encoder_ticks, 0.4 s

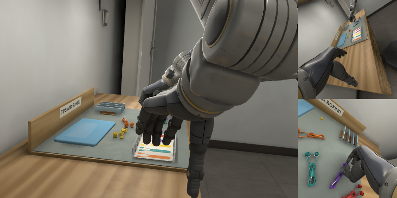R joints 75 91 -118 113 36 -46 79, 459 -326 33, 3 0 -100, 97 -23 3, 0, tips 17 35 106, 19 57 108, 6 44 70, -10 41 63, -21 39 57. L joints 16 107 113 90 -95 -115 -164, 349 392 146, 8 -18 -98, -40 89 -20, 96, tips 15 12 123, 21 -106 124, 4 -106 125, -13 -107 122, -28 -104 102. Torso joints 510. Base. Camera 358 780 313, 10 -97 -21, -99 -11 8
2901,3084,704,3331,2459,1520,2947,0,17,35,106,19,57,108,6,44,70,-10,41,63,-21,39,57,2226,3264,3335,3076,962,742,177,96,15,12,123,21,-106,124,4,-106,125,-13,-107,122,-28,-104,102,510,0,0,2048

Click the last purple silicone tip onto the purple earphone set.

2900,3071,699,3324,2446,1519,2949,0,17,37,105,18,55,107,6,43,71,-10,41,62,-21,39,58,2226,3264,3336,3076,962,741,177,96,15,12,123,21,-106,124,4,-106,125,-13,-107,122,-28,-104,102,510,0,0,2048
